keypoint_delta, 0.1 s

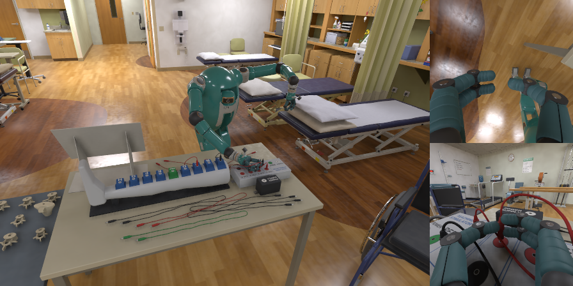R 279 822 1188, 74 -2 -67, -67 -4 -74, 2, tips 0 -11 128, 12 7 130, -12 9 130. L 585 717 1813, 0 100 0, -74 0 -67, 18, tips 0 18 129, 12 -17 131, -12 -17 131. Base. Camera 912, 1 49 87, 100 -2 0

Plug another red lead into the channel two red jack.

R498516501497506498504506504t500516488i500486491m500486491 L501499497497500497503500503t500500500i500500500m500500500 B500500500
